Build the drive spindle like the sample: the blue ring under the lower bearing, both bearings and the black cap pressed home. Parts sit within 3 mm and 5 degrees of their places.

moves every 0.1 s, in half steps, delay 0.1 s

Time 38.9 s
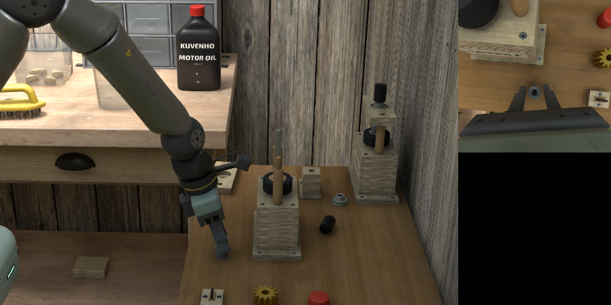C525 R495682537529596504512500401036e427557506

R500500500500500500475
hold
hold
hold
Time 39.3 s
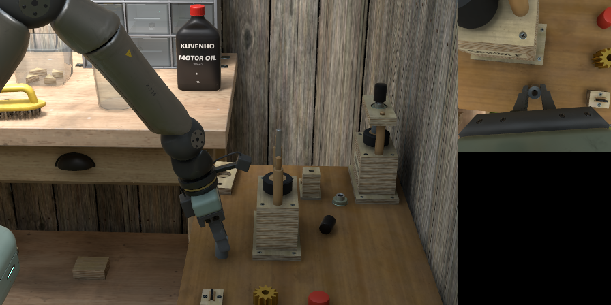C525 R495682537529596504512500401023e427557506

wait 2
R500476500
R500452500
R502428499500502500500
R503414501500506500500
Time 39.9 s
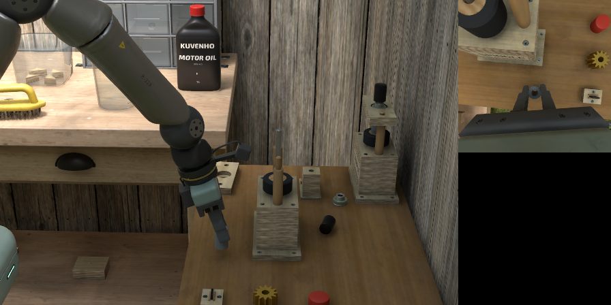C525 R495675537529596503512500401023e424554504

R503404501500508500500
R508404503500510500500
R514404507500510500500
R515404511500510500500
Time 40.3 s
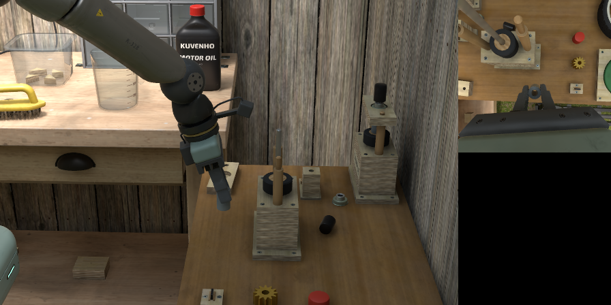C525 R496654537530595502505500400023e414548500

R522406512500512500500
R529410518500510500500
R539416525500508500500
R547422530500508500500
